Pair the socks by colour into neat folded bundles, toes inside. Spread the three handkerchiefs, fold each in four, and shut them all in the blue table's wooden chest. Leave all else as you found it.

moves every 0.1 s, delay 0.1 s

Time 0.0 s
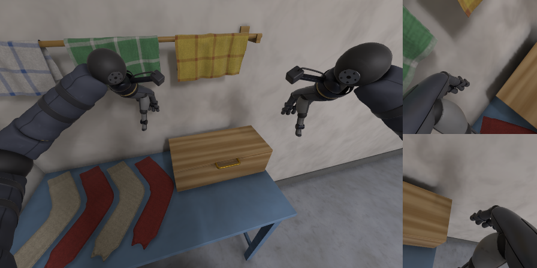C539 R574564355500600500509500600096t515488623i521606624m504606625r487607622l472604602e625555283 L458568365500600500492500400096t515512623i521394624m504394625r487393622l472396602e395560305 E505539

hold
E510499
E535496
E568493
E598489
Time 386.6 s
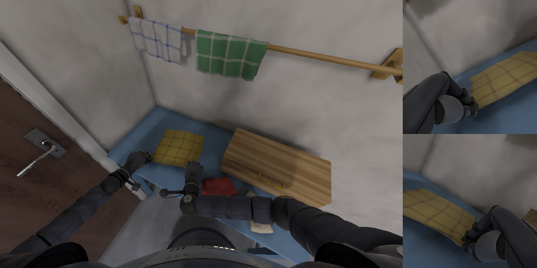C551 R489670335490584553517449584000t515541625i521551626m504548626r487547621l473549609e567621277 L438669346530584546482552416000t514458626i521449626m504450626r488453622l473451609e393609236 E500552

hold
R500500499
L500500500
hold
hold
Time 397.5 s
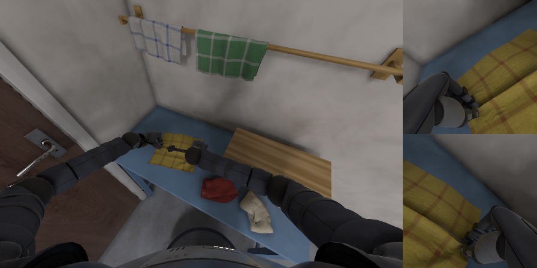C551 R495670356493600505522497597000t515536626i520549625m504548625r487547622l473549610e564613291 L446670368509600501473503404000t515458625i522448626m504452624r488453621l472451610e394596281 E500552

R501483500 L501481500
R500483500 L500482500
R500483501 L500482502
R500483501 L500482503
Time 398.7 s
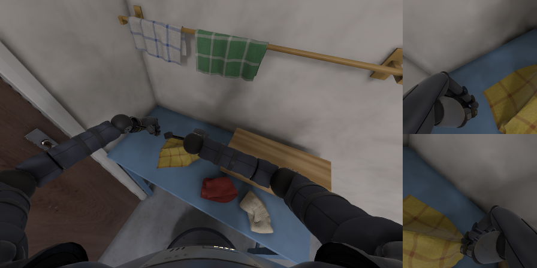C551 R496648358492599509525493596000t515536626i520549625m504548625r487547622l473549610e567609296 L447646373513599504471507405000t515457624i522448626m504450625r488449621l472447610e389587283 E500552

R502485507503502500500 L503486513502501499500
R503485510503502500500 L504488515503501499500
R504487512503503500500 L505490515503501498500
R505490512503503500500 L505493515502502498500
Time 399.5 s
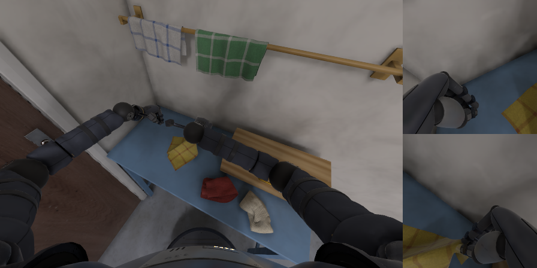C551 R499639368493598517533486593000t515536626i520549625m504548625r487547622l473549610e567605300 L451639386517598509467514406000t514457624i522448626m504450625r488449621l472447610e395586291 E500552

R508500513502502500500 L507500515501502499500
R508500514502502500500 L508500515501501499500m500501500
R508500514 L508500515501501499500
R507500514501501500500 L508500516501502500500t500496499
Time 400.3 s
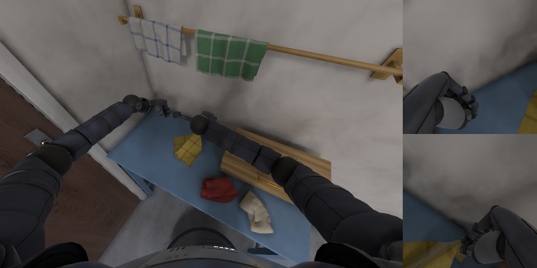C551 R505640378493598521537483591000t515536626i520549625m504548625r487547622l473549610e568603302 L457640398519598510464516408000t514457623i522448626m504451625r488449621l472447610e405586299 E500552

R500499500
hold
R500500500
hold
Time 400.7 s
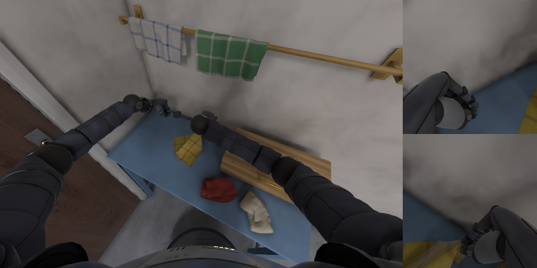C551 R505639378493597521537483591000t515536626i520549625m504548625r487547622l473549610e568603302 L457640398519598510464517408000t514457623i522448626m504451625r488449621l472447610e405586300 E500552

hold
hold
hold
hold
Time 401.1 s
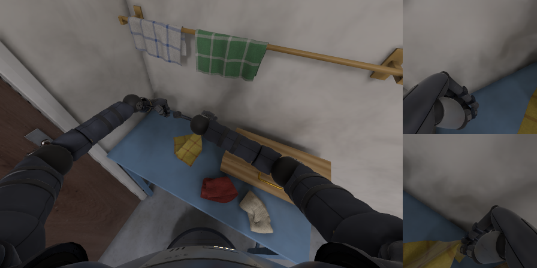C551 R505640378493597521537483591000t515536626i520549625m504548625r487547622l473549610e568603302 L457640398519598510464517408000t514457623i522448626m504451625r488449621l472447610e405586300 E500552

hold
hold
Lt500497499
Li500502499
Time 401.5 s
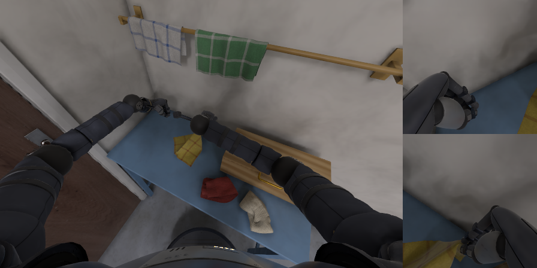C551 R505640378493597521537483591000t515536626i520549625m504548625r487547622l473549610e568603302 L457640398519598510464517408000t514457623i522448626m504451625r488449621l472447610e405586300 E500552

hold
hold
hold
R501501501500497500500 L499501496499499500500t500499499i500499500m500498500r500498501l500498500
R502503501499494501500 L499503492498498500500t500510501i501490502m500492501r499490501l499490501
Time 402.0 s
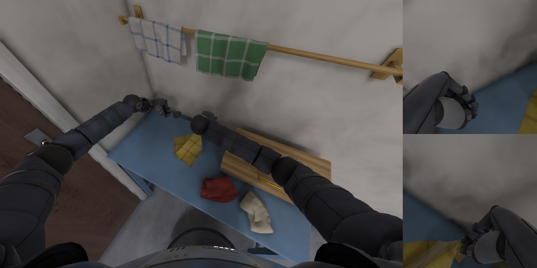C551 R505640378493597521536483592000t515536626i520549625m504548625r487547622l473549610e568603302 L457640398519598510464516408000t514457623i522448625m504451625r488449621l472447610e404586299 E500552

R504505501499491501500 L498506488498496500500t500523501i501478501m500479502r500480501l499480501
R505507502500488502500 L498507485497494501500t500527501i500475500m500474500r500477500l499478500
R505508502500487503500 L498507484497494501500i498482499m500480499r501485499l501484499
R506507502499487503500 L499506485497494501500r500491499l502491499
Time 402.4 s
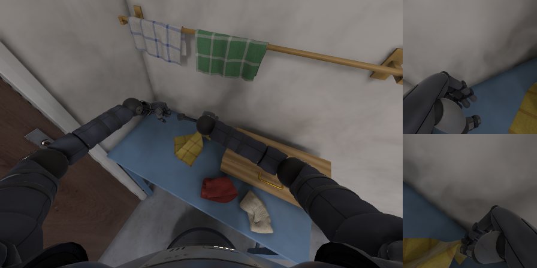C551 R506642379488597519522484596000t515536626i520549625m504548625r487547622l473549610e575603300 L456642392517598508470513405039t514480625i523426626m504428626r487427622l471426610e401587296 E500552

R506507502499487502500 L499508485497494501500i499498499
R505508502500487502500e518494499 L501507485498494501500l501498499
R505508502500487502500 L502507485498493501500t501499500r500499500
R505508502499487503500 L502507486499493501500
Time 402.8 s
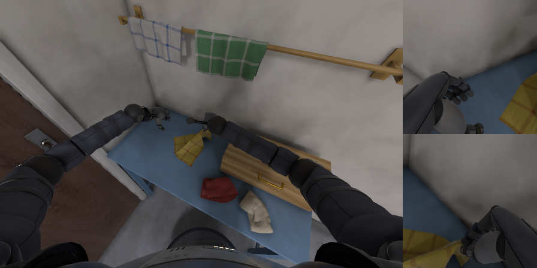C551 R508646380481597515503485599000t515536626i520549625m504548625r487547622l473549610e583601300 L456646385515599506480509403049t514486624i521421625m504422625r487422621l473420609e399590292 E500552

R505508502499487503500 L502507485499493501500
R505507502499487502500 L503507484499492501500
R505507503499487502500 L504507484499492501500
R504507502499487503500 L505507484499492501500
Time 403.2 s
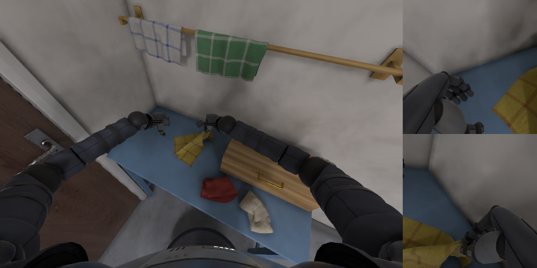C551 R510649381475597509483487598000t515536625i520549625m504548625r487547622l473549610e588598300 L457649378513599506491507401048t515485624i521421625m504422625r487421621l473419609e398594287 E500552

R504508502499487503500 L505506484499492501500e500506494
R505507502500487502500 L506506484499492501500
R505506502500490501500 L506507485498492501500
R503504502500493501500 L507507486498492501500
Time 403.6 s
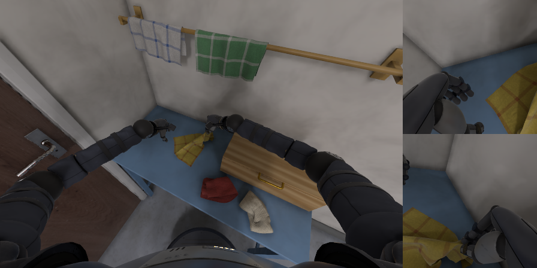C551 R512653382471596503465487593000t515536625i520549625m504548625r487547622l473549610e590594302 L459652371511599506504506400048t515485624i521421625m504422625r487421621l473419609e399598285 E500552

R501502501500496501500 L508508487499492501500
R500500500 L509507488499492501500
L509508490499492501500
L510508492499492501500
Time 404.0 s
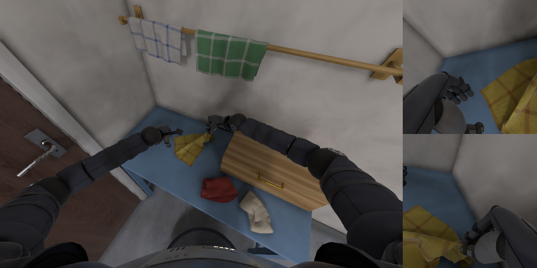C551 R512653382470595501460486591000t515536625i520549625m504548625r487547622l473549610e591593303 L462655366509599505517504401048t515485624i521421625m504422625r487421621l473419609e403602283 E500552

L510509493499492501500
L511509494499492502500
L511509495499492502500
L511510496499492502500
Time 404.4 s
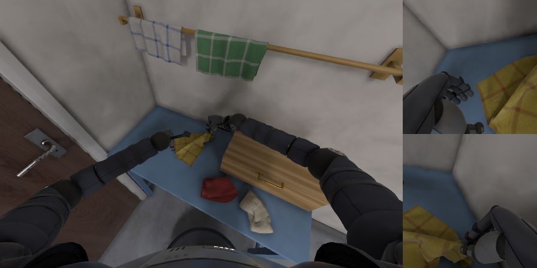C551 R512653382470595501461486591000t515536625i520549625m504548625r487547622l473549610e591593303 L467659363507600505529503404048t515485624i521421625m504422625r487421621l473419609e410607284 E500552

L511511496499492502500
L512511496500492502500
L510509498500494502500
L507506499499496502500
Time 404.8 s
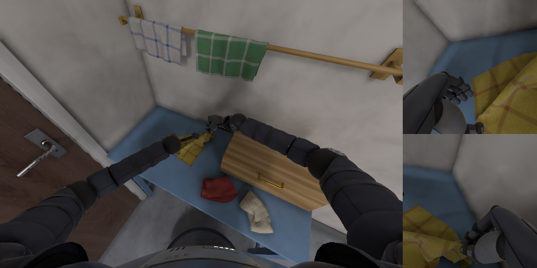C551 R512653382470595501461486591000t515536625i520549625m504548625r487547622l473549610e591593303 L472664361503600505540503408048t515485624i521421625m504422625r487421621l473419609e418611285 E500552

hold
L501501500
L500500500
hold
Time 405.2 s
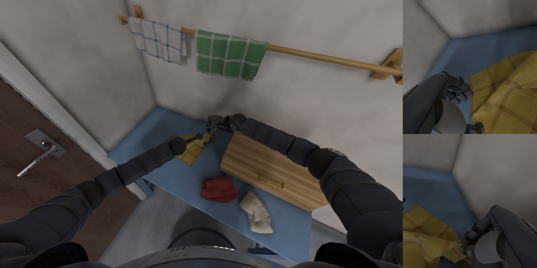C551 R512653382470595501461486591000t515536625i520549625m504548625r487547622l473549610e591593303 L473665361502600504542503409048t515485624i521421625m504422625r487421621l473419609e420611285 E500552

hold
L500502500
L499505501
L500508501
L500510501501500500500e501500501
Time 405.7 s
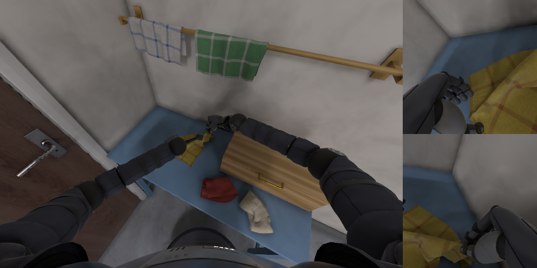C551 R512653382470595501461486591000t515536625i520549625m504548625r487547622l473549610e591593303 L473667362502600504542503409048t515485624i521421625m504422625r487421621l473419609e420611285 E500552

L500510501
L499509502
L500508501
L500506500
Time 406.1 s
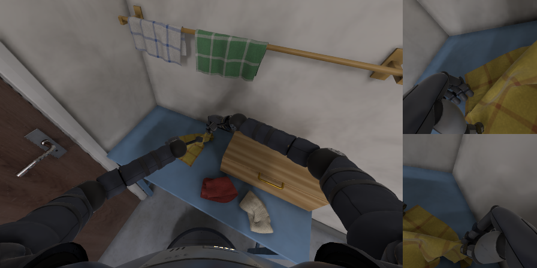C551 R512653382470595501461486591000t515536625i520549625m504548625r487547622l473549610e591593303 L473671362502600505542504409048t515485624i521421625m504422625r487421621l473419609e421612285 E500552

hold
hold
hold
L500501500500499500500
L500502500
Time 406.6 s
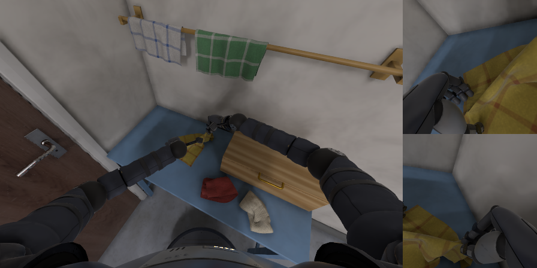C551 R512653382470595501461486591000t515536625i520549625m504548625r487547622l473549610e591593303 L473672362502600505542504410048t515485624i521421625m504422625r487421621l473419609e422612285 E500552

L500502500
L500502500
L500503500
hold
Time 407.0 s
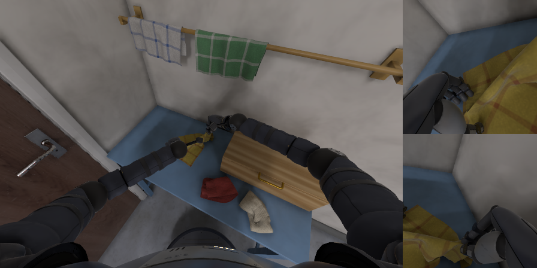C551 R512653382470595501461486591000t515536625i520549625m504548625r487547622l473549610e591593303 L473672363502600505543504410048t514485624i521421625m504422625r487421621l473419609e422612285 E500552

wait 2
Lt501495500i500505500m500505500r500505500l500506500
hold
Li500505500m500505500r500505500l500506500
Lt500496500i500505500m500505500r500505500l500506500
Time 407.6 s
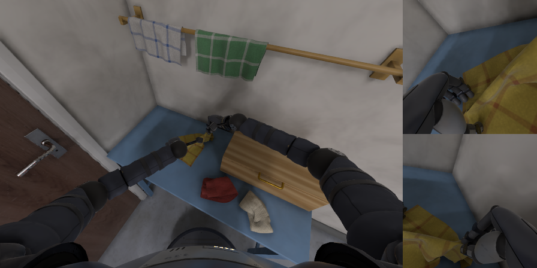C551 R512653382470595501461486591000t515536625i520549625m504548625r487547622l473549610e590593303 L473672363502600505543503410041t515482624i521425625m504426625r487426621l473425609e422612285 E500552

Lt500496500i500505500m500505500r500505500l500505500
Lt500496500i500505500m500505500r500505500l500505500
Lt500495500i500505500m500505500r500505500l500505500
Li500505500m500505500r500505500l500505500
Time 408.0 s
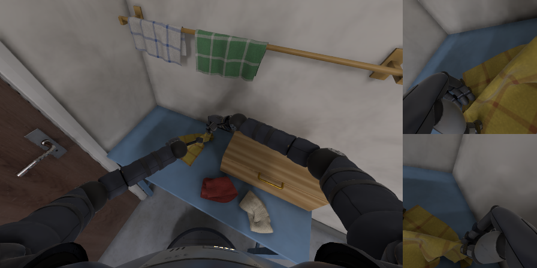C551 R512653382470595501461486591000t515536625i520549625m504548625r487547622l473549610e590593303 L473672363502600505543503410033t514480624i521431625m504432625r487432621l473431609e422612285 E500552

Lt501495500i500505500m500505500r500505500l500504500
Lt501495500i500505500m500505500r500505500l500504500
Lt501495500i500505500m500505500r500505500l500504500
Lt500495500i500505500m500505500r500505500l500504500
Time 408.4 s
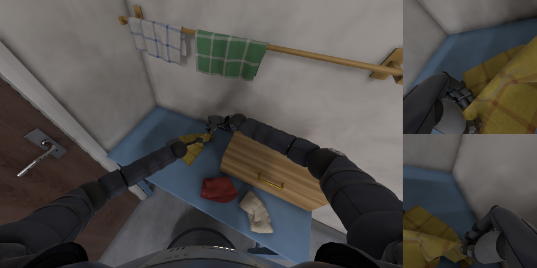C551 R512653382470595501461486591000t515536625i520549625m504548625r487547622l473549610e590593303 L473672363502600505543504410022t515475624i521438625m504438625r487438622l473437609e422612285 E500552

Lt500494500i500505500m500505500r500505500l500504500
L499503500t500494500i500505500m500505500r500505500l500504500
Lt500494500i500506500m500506500r500505500l500504500
Lt500494500i500506500m500506500r500505500l500504500
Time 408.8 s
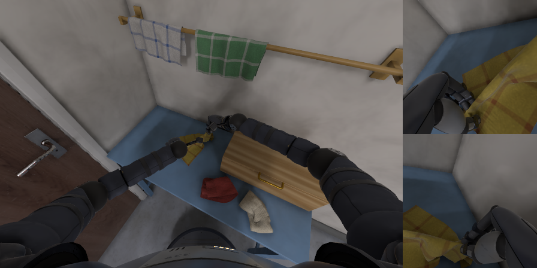C551 R512653382470595501461486591000t515536625i520549625m504548625r487547622l473549610e590593303 L473672363502600505543504410011t515470625i521444626m504444626r487444622l472442609e422612285 E500552

Lt500494500i500506500m500506500r500505500l500504500
Lt500494500i500506499m500506500r500505500l500505500
Lt501494500i500505499r500505500l500505500
L499504499t500493500l500505500
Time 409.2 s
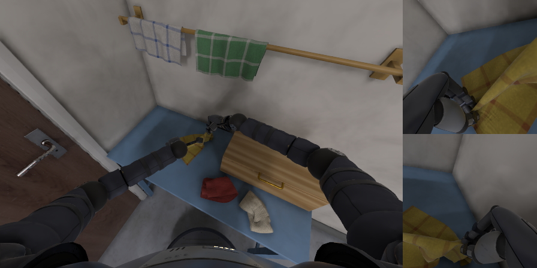C551 R512653382470595501461486591000t515536625i520549625m504548625r487547622l473549610e590593303 L473672363502600505543504410000t515465625i522450626m504451626r487450622l472447609e422612285 E500552

L499504499t501494498m500502499
L499504499t501486496i499507498m500505498
Lt502480493i498511496m501507497
Lt502477492i498511495m501507496
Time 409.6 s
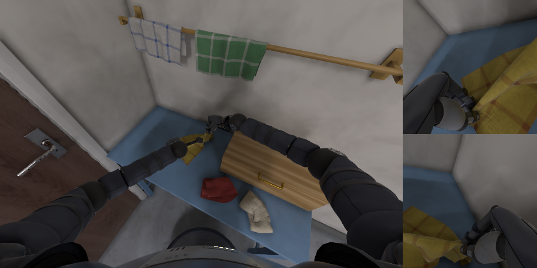C551 R512653382470595501461486591000t515536625i520549625m504548625r487547622l473549610e590593303 L473672363502600505543504410000t514465626i522452625m504452626r487453622l472451609e422612285 E500552

hold
hold
hold
R500498501 L499498500500500499500
R500495501 L498492500501500498500
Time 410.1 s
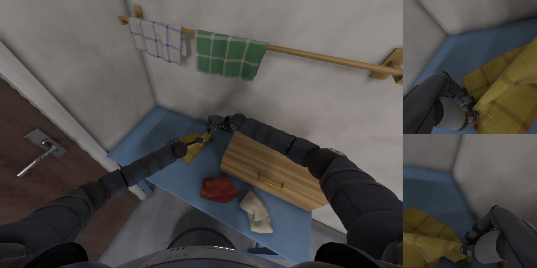C551 R512653382470595501461486591000t515536625i520549625m504548625r487547622l473549610e590593303 L473672363502600505543504410000t515464625i522450625m504451626r487453622l472451609e422612285 E500552

R500491500500500499500 L498486500502501497500
R500488499500501499500 L497483499502501497500
R499487500501502499500 L497482499501501497500
R499487501501502498500 L497483500501501497500
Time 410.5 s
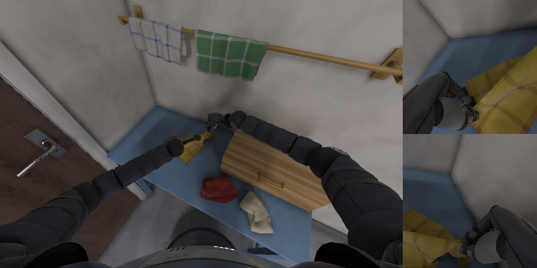C551 R512648382471596502462486591000t515536625i520549625m504548625r487547622l473549610e592592303 L472665362507599507542504409000t515463625i522450625m504451626r487453622l472451609e417611284 E500552

R498486501501503498500 L497483501502501497500
R498486500501505498500 L496483502502501497500
R497487499500506498500e500497502 L496483502502501498500
R497489500500505499500 L496484502502502498500
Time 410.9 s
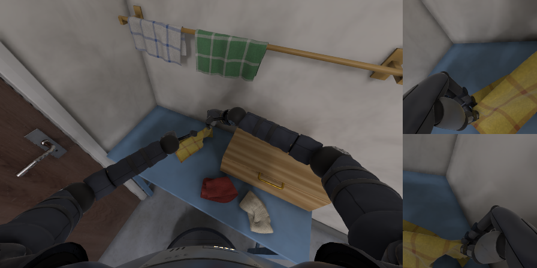C551 R511642382474597505468487594000t515536625i520549625m504548625r487547622l473549610e592591304 L471657363511599510541505409000t515463625i522450625m504451626r487453622l472451609e413609283 E500552

R498493500500503499500 L498490501
L499497500501500500500
L500500500
Le499498502
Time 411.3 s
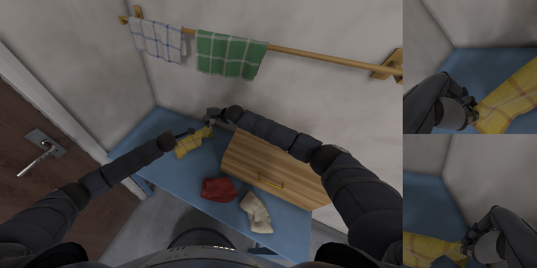C551 R511640382475597506470487595000t515536625i520549625m504548625r487547622l473549610e591590304 L470655363512599512540506409000t515463625i522450625m504451626r487453622l472451609e412609283 E500552

hold
hold
hold
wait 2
R499498500501503500500 L498491502501501499500
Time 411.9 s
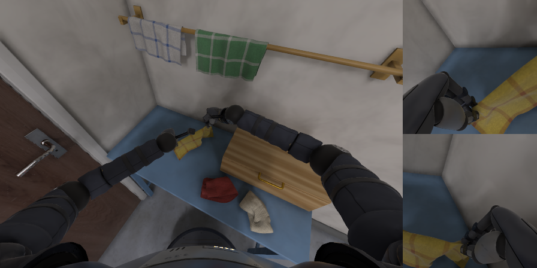C551 R511641382475597506470487595000t515536625i520549625m504548625r487547622l473549610e591590304 L470655363512599512540506409000t515463625i522450625m504451626r487453622l472451609e411608283 E500552

R498495500502505499500 L496483503502503499500
R497495499501505499500 L495480504503504499500
R497496499501506499500 L494482505503504499500
R497497500501506499500 L494483506503504499500
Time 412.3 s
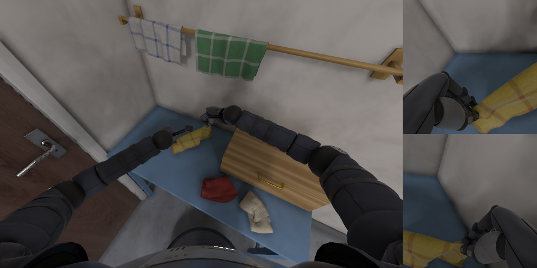C551 R510639382477597509477486596000t515536625i520549625m504548625r487547622l473549610e590592304 L469648365514598515536509407000t515463625i522450625m504451626r487453622l472451609e407605283 E500552

R497497500500506499500 L494484507503504499500
R497498499500506499500 L494486507503505499500
R497498499501506499500 L494488507502505500500
R497498499501507499500 L495491508502505500500
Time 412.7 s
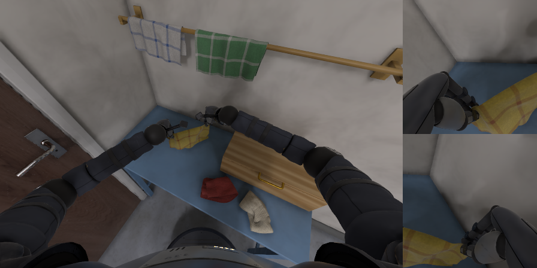C551 R509638382479597512486485598000t515536625i520549625m504548625r487547622l473549610e587594304 L466641368516597518530513405000t515463625i522450625m504451626r487453622l472451609e403602283 E500552

R497497499501507500500 L494493509502506500500e491490503
R497498499501507500500 L494496509501507500500
R497498499501507499500 L495496510501507499500
R497498499501507499500 L494496512501508499500
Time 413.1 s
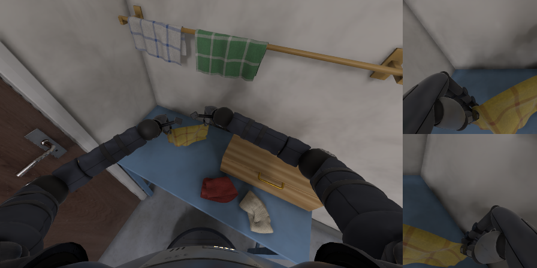C551 R508637382481597515496484599000t515536625i520549625m504548625r487547622l473549610e584596304 L464639372518597518520514403000t515463625i522450625m504451626r487453622l472451609e400598284 E500552

R497498499501507500500 L495496513502509500500
R496499498501507500500 L496497514502509500500
R496499498501507500500 L496497515501510500500
R497499498501508500500 L496497517502511500500
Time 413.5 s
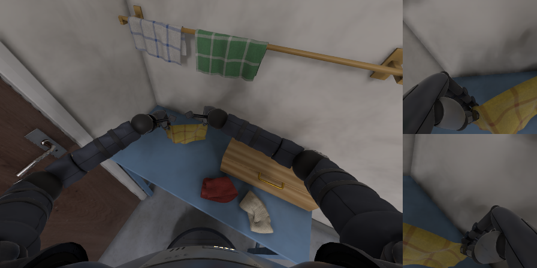C551 R506636382483597518506482598000t515536625i520549625m504548625r487547622l473549610e581597304 L462637377520596518509516402000t515463625i522450625m504451626r487453622l472451609e398595286 E500552

R497499498501508500500 L496498518502512500500
R497499498501508500500 L496498519501512501500
R496499498501508500500e490501502 L496498520501513501500
R496499498502509500500e490501502 L497499520502514500500
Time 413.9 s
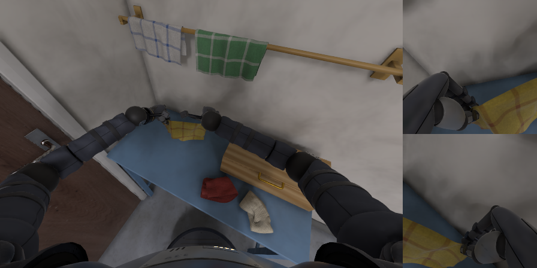C551 R505636381486596522519481596000t515536625i520549625m504548625r487547622l473549610e576599304 L460636387523596515488518402000t515463625i522450625m504451626r487453622l472451609e398589292 E500552

R497500498502509501500 L497498520502513500500
R497500498501507501500 L497499517501511501500
R499500499500505500500 L498499512501508501500
L499499506501504500500e502494505
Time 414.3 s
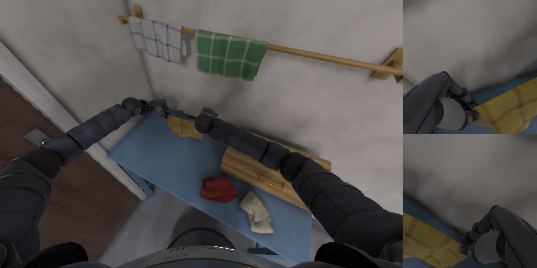C551 R504635380488596526530479593000t515536626i520549625m504548625r487547622l473549610e572600304 L458636395524596513471520407000t515463625i521451625m504451626r487453622l472451609e400584297 E500552

R500500500
hold
hold
hold
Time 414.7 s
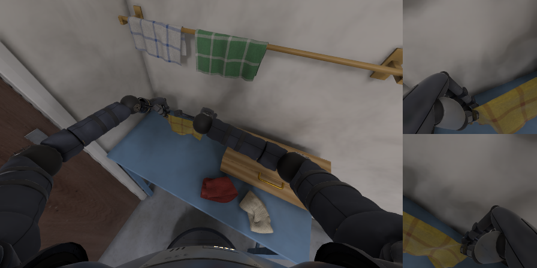C551 R503636380488596526532479593000t515536626i520549625m504548625r487547622l473549610e572600304 L458636396525596513469521407000t515463625i521451625m504451626r487453622l472451609e400583298 E500552

hold
hold
hold
hold
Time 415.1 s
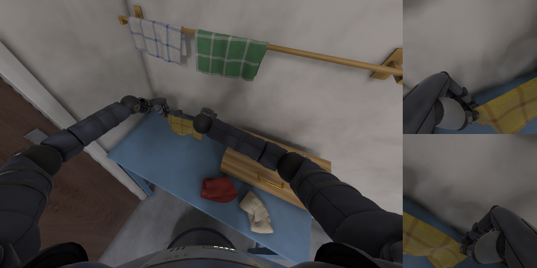C551 R503636380488596526531479593000t515536626i520549625m504548625r487547622l473549610e572600304 L458636396525596513469521407000t515463625i521451625m504451626r487453622l472451609e400583298 E500552

hold
hold
hold
hold
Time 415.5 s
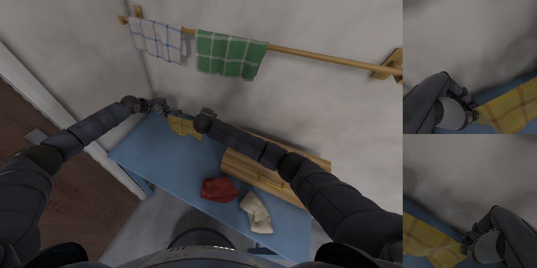C551 R503636380488596526531479593000t515536626i520549625m504548625r487547622l473549610e572600304 L458636396525596513469521407000t515463625i521451625m504451626r487453622l472451609e400583298 E500552

hold
hold
hold
hold
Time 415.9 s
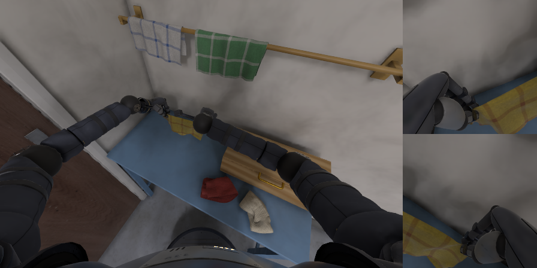C551 R503636380488596526531479593000t515536626i520549625m504548625r487547622l473549610e572600304 L458636396525596513469521407000t515463625i521451625m504451626r487453622l472451609e400583298 E500552

hold
hold
R502500504501500500500 L501500505501500500500
R504500509502500499500 L503500510502500500500
R506501513503500499500 L505501514503500499500
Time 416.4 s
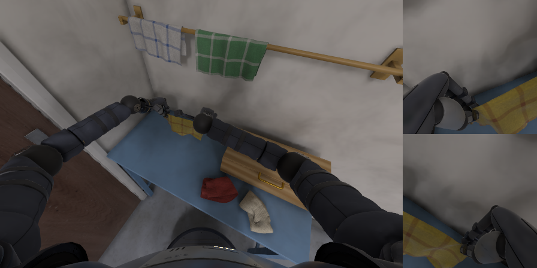C551 R504636382488596527531478592000t515536626i520549625m504548625r487547622l473549610e572600304 L459636397525596514469522408000t515463625i521451625m504451626r487453622l472451609e402584299 E500552

R505503514503500499500 L505502514504500499500
R504504510504500498500 L503503510504500499500
R502504504504500498500 L501504505504500499500
R500507498504500499500 L499508498504500499500
